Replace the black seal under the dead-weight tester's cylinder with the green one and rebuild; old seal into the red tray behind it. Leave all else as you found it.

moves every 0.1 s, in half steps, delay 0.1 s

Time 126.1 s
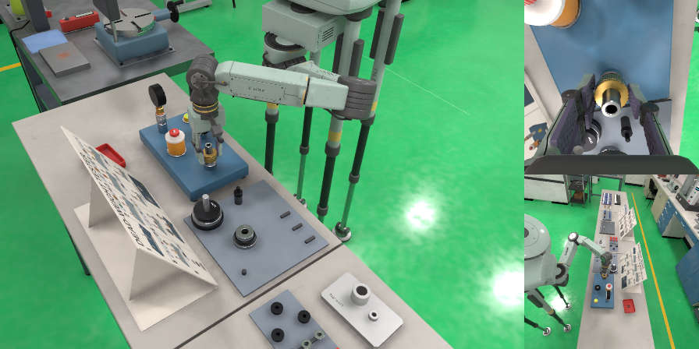C545 R466708474500600500598500522041e555662468

R499502503500610500500e496516493
R499502503500612500500e502504499
R501502502500612500500e500504500
R501502502500614500500e502494503
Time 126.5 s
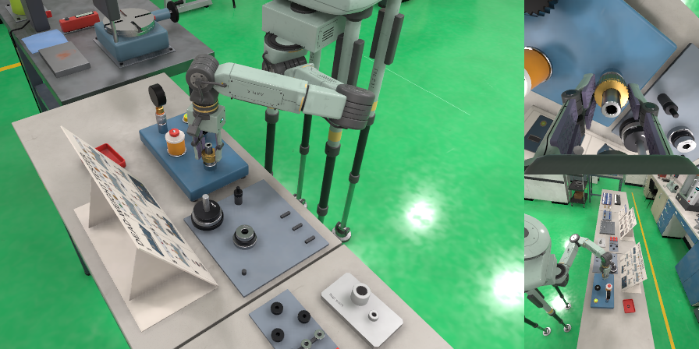C545 R466708474500600499577500436041e554664467

R501502502502610499500e499504498
R499502503502610499500e500498500
R499502503502614499500e498506497
R499502503500610500500e500498500
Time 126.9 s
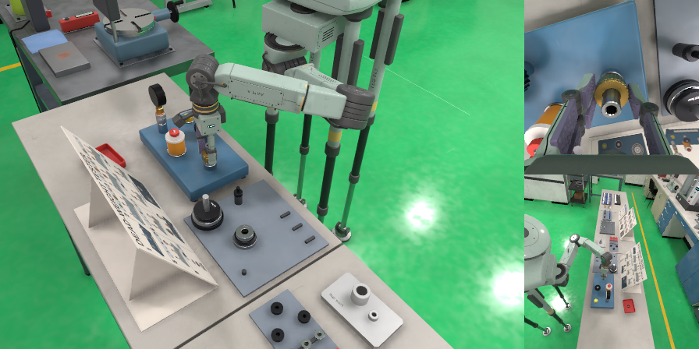C545 R466708474500600500517500401041e554664467

R499502503500612500500e500500500
R501502502500612500500e502494503
R501502502500614500500e500504500
R499502503500612500500e500500500
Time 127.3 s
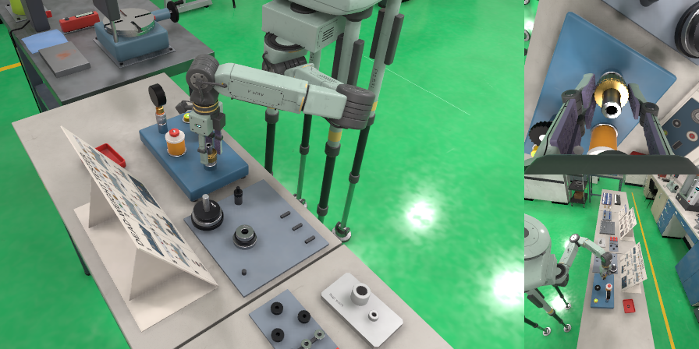C545 R466708474500600500440500420041e555664467

R499502503500612500500e496504498
R499502503500612500500e500500500
R501502502500610500500e502494503
R501502502500610500500e498498501
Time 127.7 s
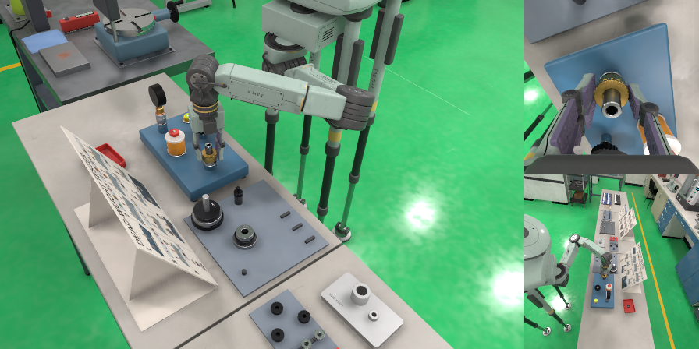C545 R466708474500600500401500489041e555664467

R501502502500614500500e500500500
R501502502500612500500e499504498
R501502502500610500500e500500500
R501502502500612500500e499506498
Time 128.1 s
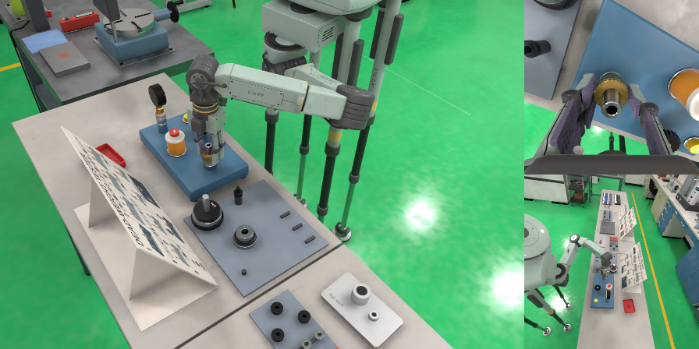C545 R466708474500600500431500573041e555664467

R501502502500610500500
R501502502502602499500e489536486
R499502503502568499500
R501502502500528500500
